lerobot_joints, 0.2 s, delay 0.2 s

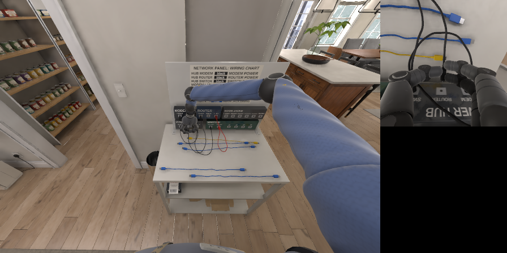R joints 90 15 -110 78 -65 1 63, 876 10 84, 7 7 -100, -1 100 7, 3, tips 0 -14 160, 15 9 161, -15 13 161. Torso joints 853. Base. Head 0 42. Camera 143 -4 815, 74 0 -67, 0 -100 0
{"j1.pos": 89.8, "j2.pos": 15.3, "j3.pos": -109.7, "j4.pos": 78.2, "j5.pos": -65.3, "j6.pos": 1.3, "j7.pos": 63.1, "grip.pos": 2, "thumb_x.pos": 0.0, "thumb_y.pos": -13.9, "thumb_z.pos": 159.6, "index_x.pos": 15.2, "index_y.pos": 9.3, "index_z.pos": 160.6, "middle_x.pos": -15.2, "middle_y.pos": 13.2, "middle_z.pos": 161.0, "t1.pos": 852.9, "forward.pos": 0.0, "left.pos": 0.0, "turn_left.pos": 0.0, "pan.pos": 0.0, "tilt.pos": 42.1}

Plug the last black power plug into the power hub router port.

{"j1.pos": 89.5, "j2.pos": 15.2, "j3.pos": -109.6, "j4.pos": 77.6, "j5.pos": -65.1, "j6.pos": 1.1, "j7.pos": 63.1, "grip.pos": 0, "thumb_x.pos": 0.0, "thumb_y.pos": 6.1, "thumb_z.pos": 145.6, "index_x.pos": 15.2, "index_y.pos": -6.7, "index_z.pos": 150.6, "middle_x.pos": -15.2, "middle_y.pos": -4.7, "middle_z.pos": 151.0, "t1.pos": 855.6, "forward.pos": 0.0, "left.pos": -0.1, "turn_left.pos": 0.0, "pan.pos": 0.1, "tilt.pos": 42.0}
